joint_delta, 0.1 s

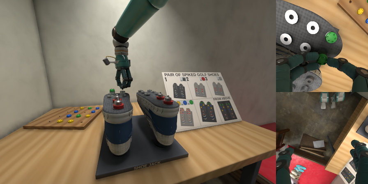R joints 106 60 -48 105 110 -114 -14, 413 -151 346, 0 0 -100, 1 100 0, 126, tips 0 -75 146, 12 74 147, -12 74 147. L joints 127 6 117 105 75 80 -1, 424 432 190, 0 0 -100, 17 99 0, 15, tips 0 18 130, 12 -14 131, -12 -14 130. Torso joints 456. Base. Head 46 11. Camera 171 67 256, 68 70 -19, 72 -70 0

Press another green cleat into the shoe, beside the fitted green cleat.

L493499505502508494498485t500497499i500503499m500504498 B500500500
